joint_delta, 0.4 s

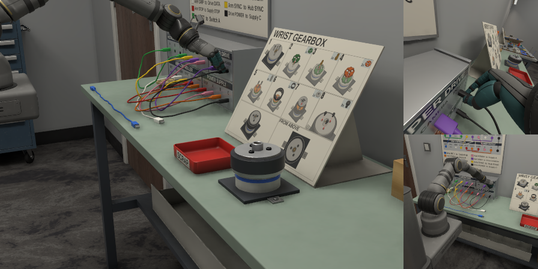R joints -5 57 -10 64 131 -37 -46, 701 -99 932, 55 5 -83, 8 -100 0, 0, tips 10 31 104, 13 49 106, 6 38 52. Torso joints 568. Base. Camera 58 -1551 1224, 35 89 -30, 93 -38 -4

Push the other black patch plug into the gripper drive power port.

R492478488544484525523501t505528486i506471484m500500500 B500500500
